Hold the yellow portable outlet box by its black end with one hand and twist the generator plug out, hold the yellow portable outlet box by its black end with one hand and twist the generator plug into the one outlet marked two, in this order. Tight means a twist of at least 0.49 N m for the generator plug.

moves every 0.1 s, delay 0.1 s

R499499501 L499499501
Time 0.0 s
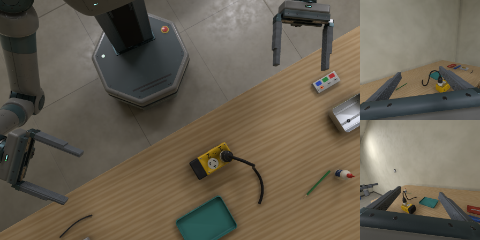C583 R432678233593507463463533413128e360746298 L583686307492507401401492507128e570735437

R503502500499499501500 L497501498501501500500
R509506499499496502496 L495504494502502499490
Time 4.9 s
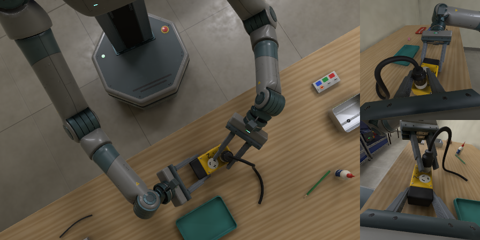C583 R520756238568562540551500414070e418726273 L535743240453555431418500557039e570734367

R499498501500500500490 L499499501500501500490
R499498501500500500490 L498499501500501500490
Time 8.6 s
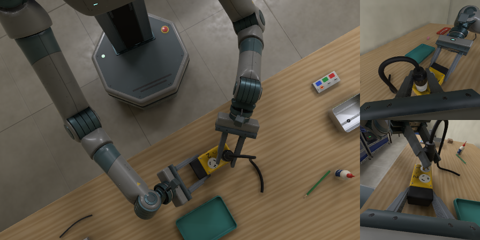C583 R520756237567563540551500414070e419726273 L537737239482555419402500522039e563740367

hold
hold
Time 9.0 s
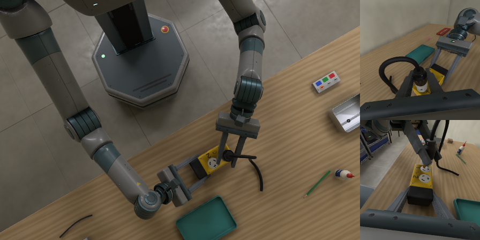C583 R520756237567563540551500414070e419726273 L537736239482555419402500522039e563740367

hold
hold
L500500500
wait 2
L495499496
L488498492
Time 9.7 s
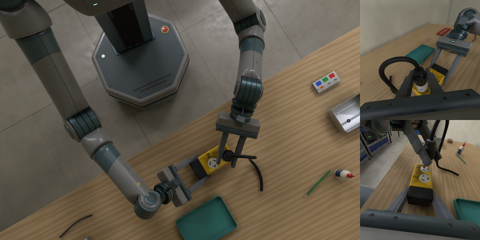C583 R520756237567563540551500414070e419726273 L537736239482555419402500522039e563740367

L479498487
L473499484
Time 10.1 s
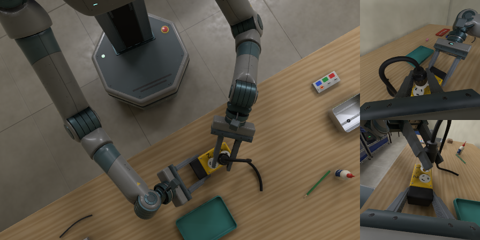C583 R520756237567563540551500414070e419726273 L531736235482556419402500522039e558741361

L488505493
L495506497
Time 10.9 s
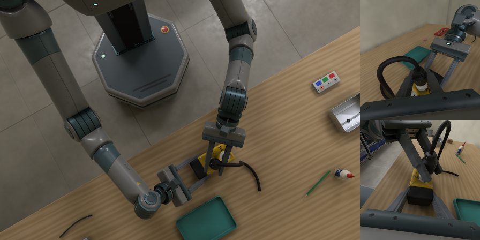C583 R520756237567563540551500414070e418726273 L527740233482555419402500522039e555742360

hold
hold
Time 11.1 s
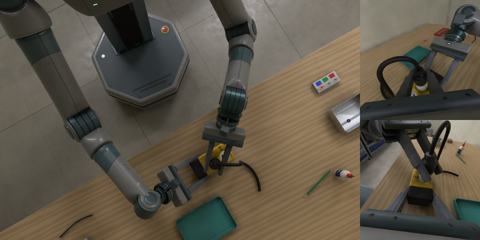C583 R520756237567563540551500414070e418726273 L527740233482555419402500522039e555742360

hold
hold
hold
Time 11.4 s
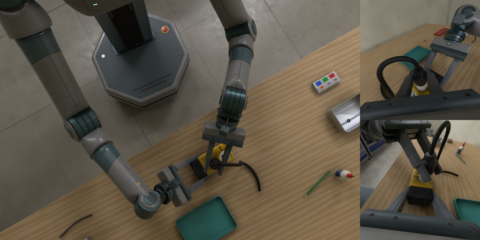C583 R520757237567562540551500414070e418726274 L527740233482555419402500522039e555742360

L500504501
L500509501
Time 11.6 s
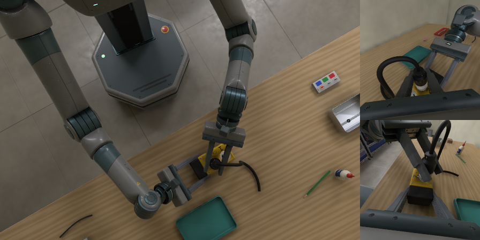C583 R520757237567562540551500414070e418726274 L527740233482555419402500522039e555742361

L500514501
L500514501
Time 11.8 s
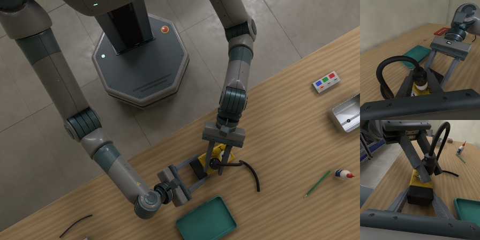C583 R520757237567562540551500414070e419726274 L527741233482555418402500522039e555743361

L500516501
L500514501501501500500
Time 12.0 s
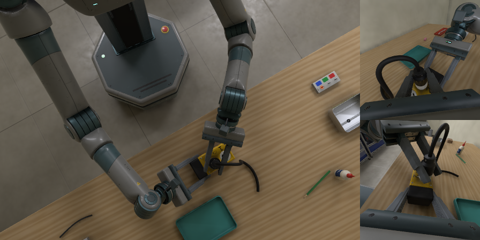C583 R520757237567562540551500414070e419726273 L527742233482554418402500522039e555744362

L499511501501504500500
L498509501502509500500
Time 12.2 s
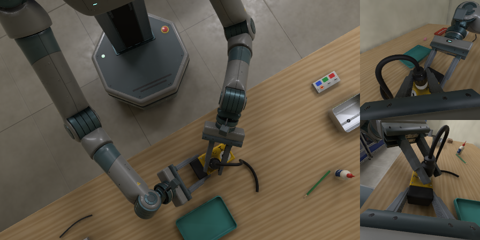C583 R520757237567563540551500414070e419726273 L527742233482554418402500522039e555744362

L497507502502515500500
L496505502502519499500
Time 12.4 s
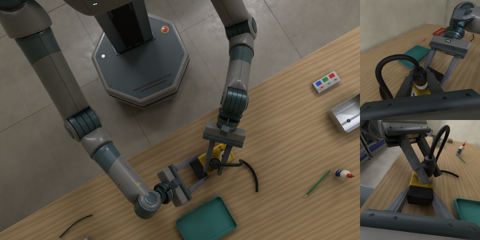C583 R520757237567563540551500414070e419726273 L526742233476554420404500528039e557742362

L495504503501521499500
L495503503501522499500
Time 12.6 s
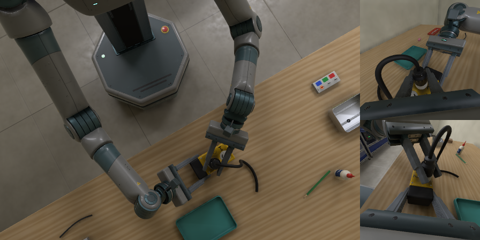C583 R520757237567563539551500414070e419726274 L526742233468555423408500539039e561739362

L495503504501522499500
L496503504501521499500
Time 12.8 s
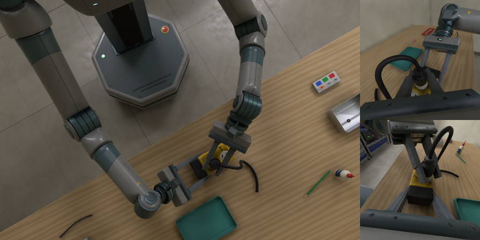C583 R520757237567563539550500414070e418726274 L525742233459555427413500549039e565736361

L496503504501519499500
L497502503500515499500
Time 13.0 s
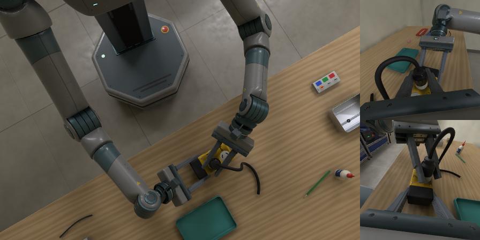C583 R520757237567563539550500413070e418726274 L524743234452555432418500557040e567733359

L498502503500510500500
hold
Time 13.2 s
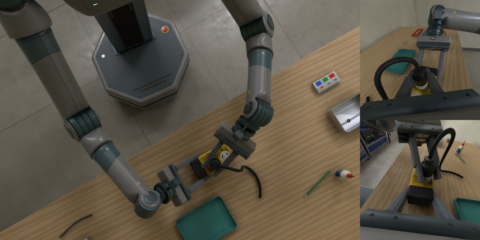C583 R520757237568563539550500413070e418726274 L524743234448555434421500562039e567732359

hold
hold
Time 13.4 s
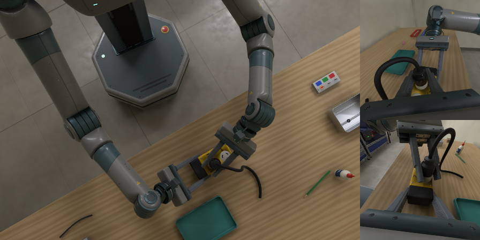C583 R520757237568563539550500413070e418726274 L524743234448555435422500563039e567732358

hold
L500500501501501499500
L500498501501500499500
L500497501
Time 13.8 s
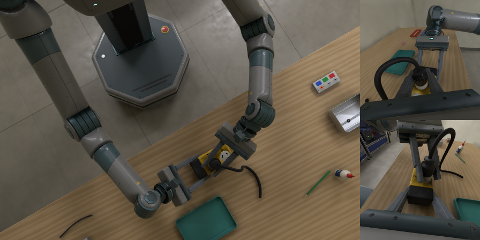C583 R520757237568563539550500413070e418726274 L524743234448555435422500563039e568731358

L500495501
hold
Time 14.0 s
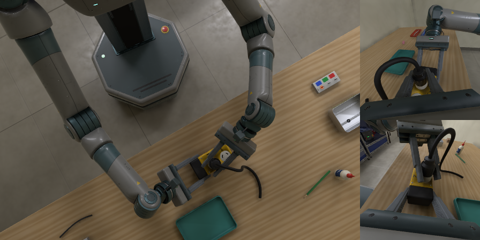C583 R520757237567563539550500413070e418726274 L524743234448555435422500562039e568731358

L500495501500500500500
hold
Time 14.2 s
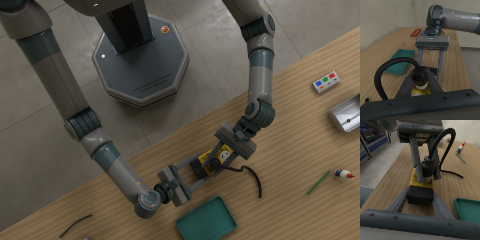C583 R520757237567562539550500414070e418726274 L524743234448555435422500562039e568731358

L500495501500500500500
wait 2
R498502502500500500500 L500498501
R498497502500500499530 L500500501500500500527
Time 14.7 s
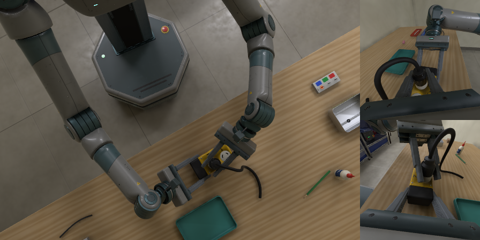C583 R520757237568562540551500414070e418726274 L524743234448556435422500562039e568731358

R498496502
hold
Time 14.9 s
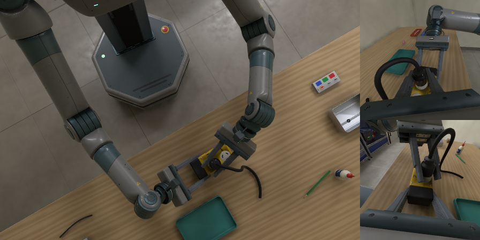C583 R520757238568562540550500414088e418727274 L524742234449555434422501562066e568731358

L499503502
R498498500 L500502502
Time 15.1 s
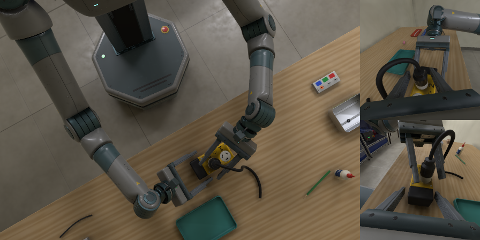C583 R520756238568562540550500414100e418727274 L524742234448555435422500562066e568731358

R496496499 L502499505
R491491496 L505494509
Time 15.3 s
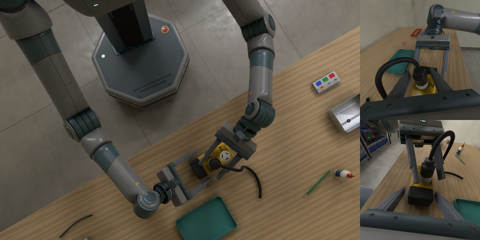C583 R520756238568562540551500414100e417727274 L524743234448556435422500562066e568731359

R483483492 L511485516
R476473487 L517476523
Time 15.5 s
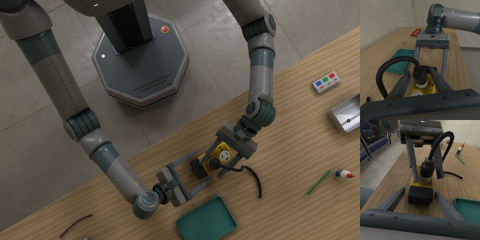C583 R518754237568562540550500414100e416726273 L525742235449556435422500562066e570731360

R469463483 L522466529
R465456481e485482483 L525459533e523486519
